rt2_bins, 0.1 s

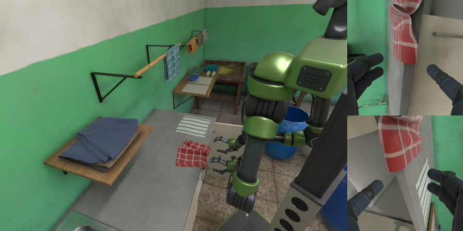R 434 8 943, 81 43 -39, 40 8 91, 67, tips 0 -42 145, 12 41 147, -12 41 147. L 331 149 929, 82 51 -25, -21 -14 -97, 65, tips 0 42 145, 12 -40 146, -12 -40 147. Base. Camera -168 761 1838, 69 -46 -56, -58 -81 -5

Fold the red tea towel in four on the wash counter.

0 128 129 125 131 119 137 117 128 128 128 128 128 128 128 128 128 128 129 126 130 123 124 118 128 128 128 128 128 128 128 128 128 128 128 128
